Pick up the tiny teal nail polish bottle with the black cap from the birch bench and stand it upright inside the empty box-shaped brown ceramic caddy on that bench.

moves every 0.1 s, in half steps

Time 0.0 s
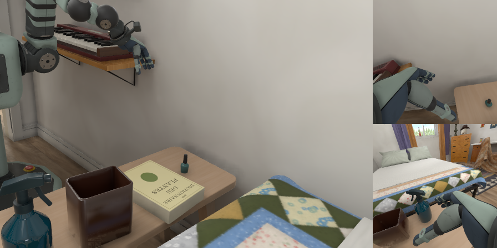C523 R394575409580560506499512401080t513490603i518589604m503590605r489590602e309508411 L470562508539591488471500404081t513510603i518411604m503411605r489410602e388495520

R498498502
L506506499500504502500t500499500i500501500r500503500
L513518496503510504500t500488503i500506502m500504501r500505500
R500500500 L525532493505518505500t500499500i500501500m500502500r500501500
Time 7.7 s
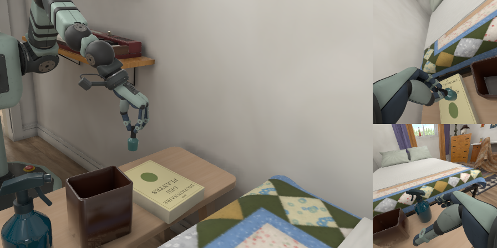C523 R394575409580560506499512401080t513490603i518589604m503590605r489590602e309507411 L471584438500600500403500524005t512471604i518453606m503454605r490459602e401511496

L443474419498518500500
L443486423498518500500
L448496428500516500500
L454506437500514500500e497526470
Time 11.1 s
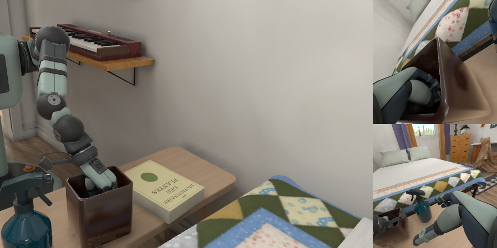C523 R394575409580560506499512401080t513490603i518589604m503590605r489590602e309508411 L457628413500600500408500539005t513471605i518453606m503455605r490459602e409541477

L500508502
L500502500
hold
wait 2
L498500502
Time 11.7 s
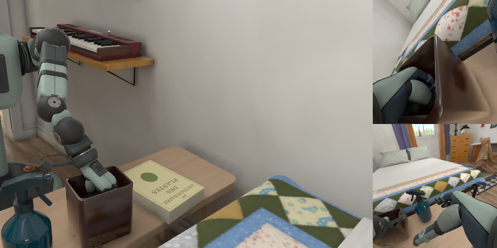C523 R394575409580560506499512401080t513490603i518589604m503590605r489590602e309508411 L457629413500600500408500539006t513472605i517453606m504454606r490459602e409542477

L498504502
L500506502
L500498502
Lt501489496i500510496
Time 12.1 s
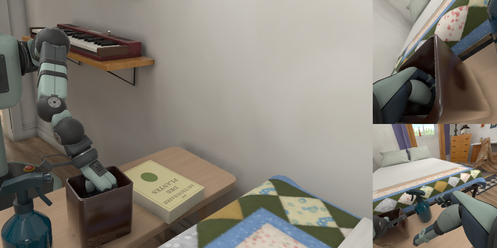C523 R394575409580560506499512401080t513490603i518589604m503590605r489590602e309508411 L457629413500600500408500539006t513472605i517453606m504454605r490459602e409542477

Lt501489497
hold
hold
hold
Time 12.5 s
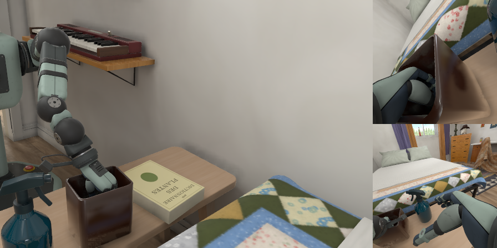C523 R394575409580560506499512401080t513490603i518589604m503590605r489590602e309508411 L457629413500600500408500539006t512472605i518454605m504454605r490459602e409542477

Lt502490497i499508497
Lt501494498i499505498m500501499
Lt500499500i500501500m500501500
Lt500501500i500499500m500499500r500499500
hold
Lt500501500i500499500m500498500r500498500
Li500499500r500498500
Lt500504500i500496500m500495500r500495500
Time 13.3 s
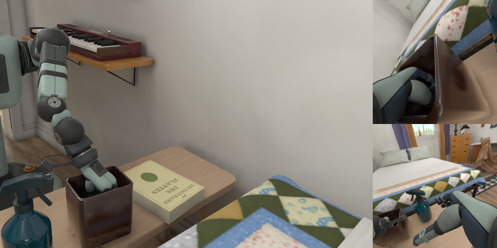C523 R394575409580560506499512401080t513490603i518589604m503590605r489590602e309508411 L457629413500600500408500539010t512474605i518452606m504452606r490457602e409542477

Lt501506500i500491500m500491500r500493500
Lt501508500i500490500m500489500r500484500
Lt501504500r500488500
Lr500491500
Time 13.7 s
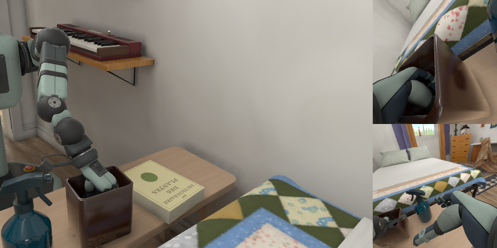C523 R394575409580560506499512401080t513490603i518589604m503590605r489590602e309508411 L457629413500600500408500539027t513481605i518442606m504442606r490443602e409542477

Lr500496500
hold
hold
L498492502
L498478502
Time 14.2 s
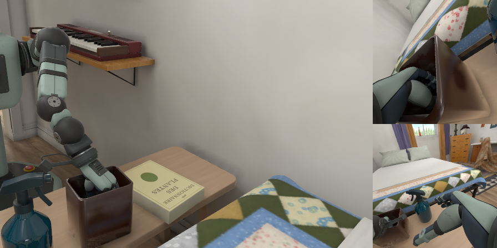C523 R394575409580560506499512401080t513490603i518589604m503590605r489590602e309508411 L457628413500600500408500539028t513481605i518441606m504441606r490441602e409542477

L500460502
L500440502
L498424502
L498412502
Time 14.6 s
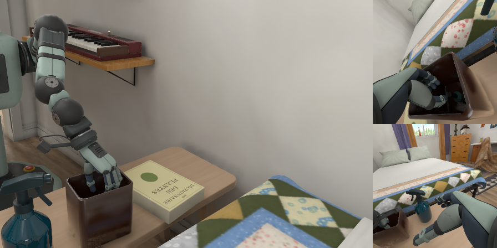C523 R394575409580560506499512401080t513490603i518589604m503590605r489590602e309508411 L457614413500600500408500539028t513481605i518441606m504441606r490441602e407534480

L498404502
L498400502
L496404503t500501500i500498500m499499500r500499500
L493412505t500504500i500495500m499495500r500495500
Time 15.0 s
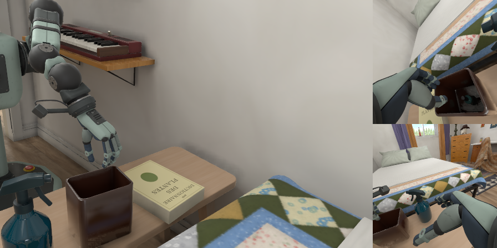C523 R394575409580560506499512401080t513490603i518589604m503590605r489590602e309508411 L456593413500600500408500539028t513481605i518440606m503440606r490440602e403524484

L487424508t500508500i500492500m500492500r500492500
L480438512t500510500i500490500m500490500r500490500
L476452512
L476466512
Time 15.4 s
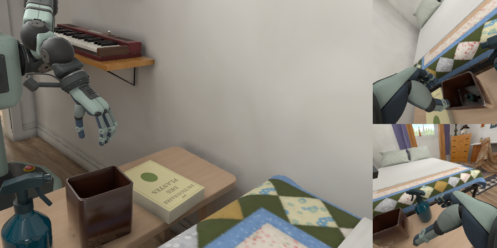C523 R394575409580560506499512401080t513490603i518589604m503590605r489590602e309508411 L452581415500600500408500539048t513491605i518430606m503430606r490430602e398517488

L479480510
L489490506
hold
hold
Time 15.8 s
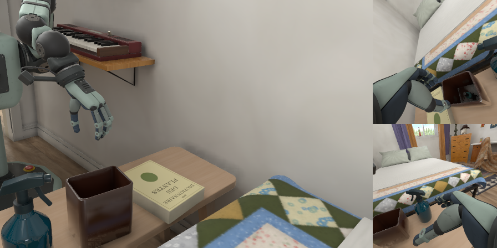C523 R394575409580560506499512401080t513490603i518589604m503590605r489590602e309508411 L450579416500600500408500539049t513492605i518430606m503430606r490429602e397514489

hold
hold
hold
hold
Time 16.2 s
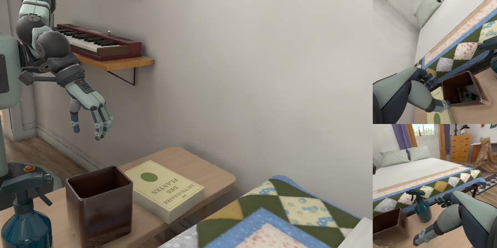C523 R394575409580560506499512401080t513490603i518589604m503590605r489590602e309508411 L450579416500600500408500539049t513492605i518430606m503430606r490429602e397515489

hold
hold
hold
hold
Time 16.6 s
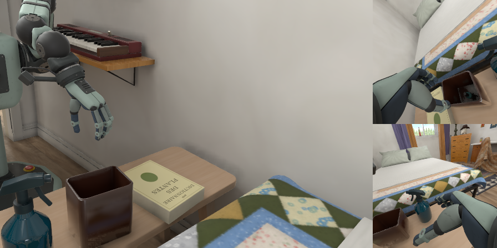C523 R394575409580560506499512401080t513490603i518589604m503590605r489590602e309508411 L450579416500600500408500539049t513492605i518430606m503430606r490429602e397515489

done
